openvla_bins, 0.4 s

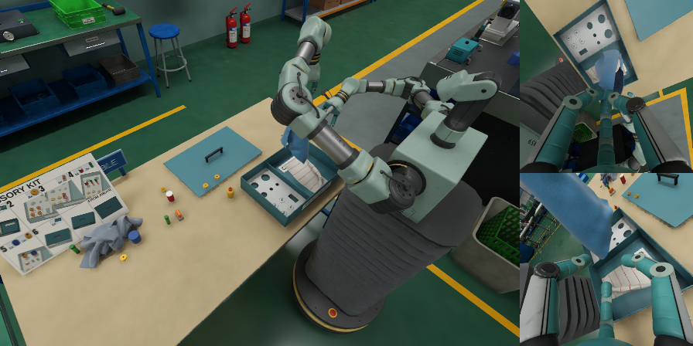R 274 -227 1242, -65 76 -2, 8 10 99, 50, tips 0 -33 146, 29 17 147, -28 17 147. L 158 -279 1000, -6 63 77, -71 -57 41, 1, tips 0 4 148, 8 -6 148, -9 -6 148. Base. Camera 1062, 5 -64 -77

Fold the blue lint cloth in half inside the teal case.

125 132 131 125 126 128 91 128 128 128 128 128 128 128 128 128 128 128 128 128 128 128 8 128 128 128 128 128 128 128 128 128 128 128 128
